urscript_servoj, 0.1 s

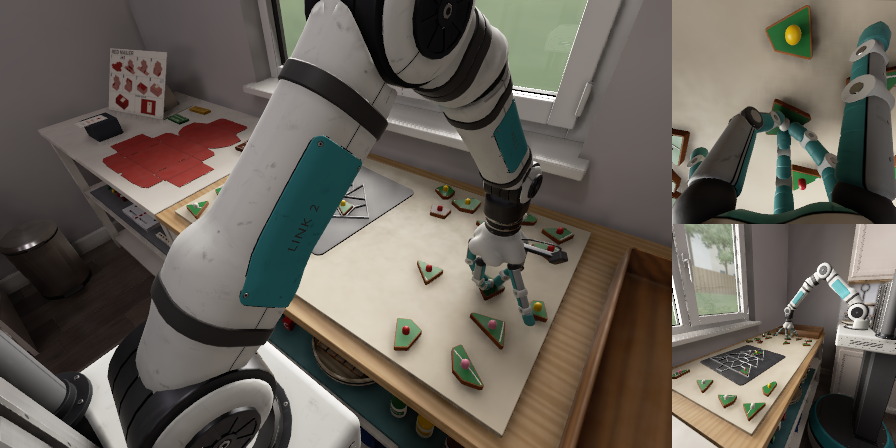R joints 11 36 103 -4 37 -136, 597 -115 40, 5 -6 -100, -61 78 -8, 11, tips 0 -13 147, 106 -35 135, 8 11 146, -8 11 146, -108 -35 133. Torso joints 624. Base. Camera 44 -211 613, 56 53 -63, 64 -76 -7
servoj([0.1912, 0.6311, 1.8021, -0.0771, 0.6473, -2.3667])
rq_move(238)
set_thumb([0.000, -0.013, 0.147])
set_index([0.106, -0.035, 0.135])
set_middle([0.008, 0.011, 0.146])
set_ring([-0.008, 0.011, 0.146])
set_little([-0.108, -0.035, 0.133])
set_torso([0.624])
set_base([0.000, 0.000, 0.0000])

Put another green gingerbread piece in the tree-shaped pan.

servoj([0.1891, 0.6250, 1.8053, -0.0781, 0.6502, -2.3640])
rq_move(255)
set_thumb([0.000, -0.009, 0.144])
set_index([0.108, -0.034, 0.133])
set_middle([0.006, 0.009, 0.145])
set_ring([-0.007, 0.010, 0.146])
set_little([-0.103, -0.033, 0.137])
